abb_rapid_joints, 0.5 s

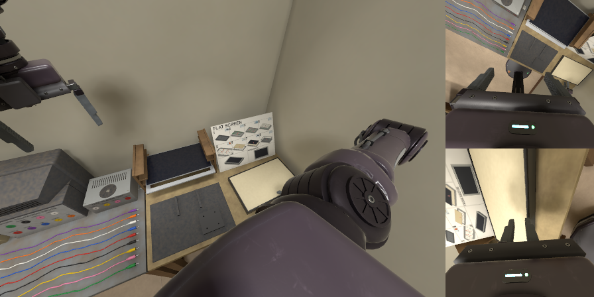R joints -67 81 -34 98 53 -14 -2, 162 -518 67, 63 -20 -75, -71 23 -66, 22. L joints 148 -6 -134 67 -77 71 146, 512 24 603, 0 0 -100, 0 -100 0, 110. Torso joints 921. Base. Head -43 47. Camera 113 -58 806, 50 -46 -73, -68 -73 0
T_ROB_R: MoveAbsJ [-66.6,80.9,-33.7,97.9,53.2,-13.7,-1.5], vmax, fine, tool0;
T_ROB_R: g_MoveTo 22.1;
T_ROB_L: MoveAbsJ [147.8,-5.5,-134.4,67.4,-77.2,70.6,146.2], vmax, fine, tool0;
T_ROB_L: g_MoveTo 110.0;
Set_torso [921.5];
Set_base [0.0,0.0,0.0];
Set_head [-42.8,47.0];

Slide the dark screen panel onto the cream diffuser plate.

T_ROB_R: MoveAbsJ [-66.1,87.1,-39.3,101.1,58.4,-16.8,1.2], vmax, fine, tool0;
T_ROB_L: MoveAbsJ [148.2,-6.0,-135.2,67.0,-76.8,71.6,146.0], vmax, fine, tool0;
Set_torso [902.1];
Set_base [-0.1,0.0,0.0];
